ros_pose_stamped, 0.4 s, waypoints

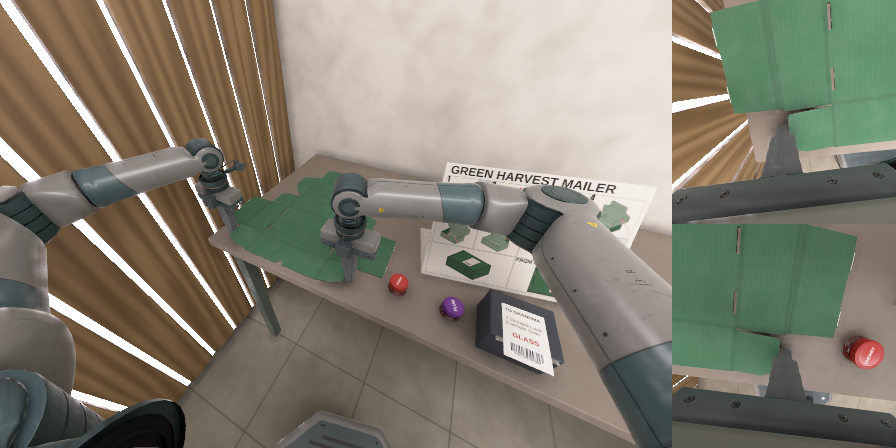R 491 65 17, 0 -4 -100, -22 -98 4, 0. L 581 469 18, 1 3 -100, -22 -98 -4, 0. Base. Head 13 42. Camera 137 21 529, 72 17 -67, 23 -97 0
right_pose: {position: {x: 0.4915, y: 0.0651, z: 0.0175}, orientation: {x: 0.994, y: -0.109, z: 0.000, w: 0.020}}
right_gripper: {position: 0.0000}
left_pose: {position: {x: 0.5811, y: 0.4692, z: 0.0177}, orientation: {x: -0.994, y: 0.109, z: -0.002, w: 0.017}}
left_gripper: {position: 0.0000}
base: {forward: 0.0000, left: 0.0000, turn_left: 0.000}
head: {pan: 0.228, tilt: 0.734}

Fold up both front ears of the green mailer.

right_pose: {position: {x: 0.4980, y: 0.0920, z: 0.0566}, orientation: {x: 0.993, y: -0.113, z: 0.000, w: 0.018}}
right_gripper: {position: 0.0004}
left_pose: {position: {x: 0.5752, y: 0.4414, z: 0.0568}, orientation: {x: -0.993, y: 0.115, z: -0.002, w: 0.011}}
base: {forward: -0.0003, left: -0.0004, turn_left: 0.000}
head: {pan: 0.239, tilt: 0.725}
